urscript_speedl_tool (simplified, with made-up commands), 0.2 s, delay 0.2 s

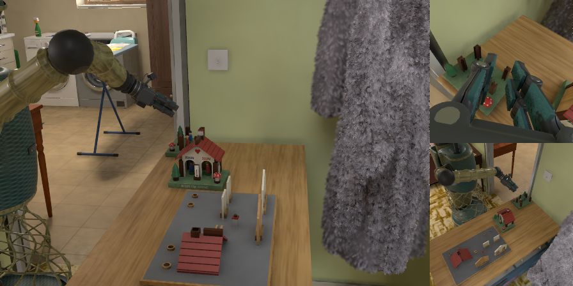R -181 468 1761, 76 57 31, 32 9 -94, 26. Camera 1469, -1 33 94, 100 2 0

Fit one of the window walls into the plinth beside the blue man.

speedl(in_tool([0.096, 0.196, -0.047, 0.45, 0.13, -0.21]), a=5)
rq_move(196)
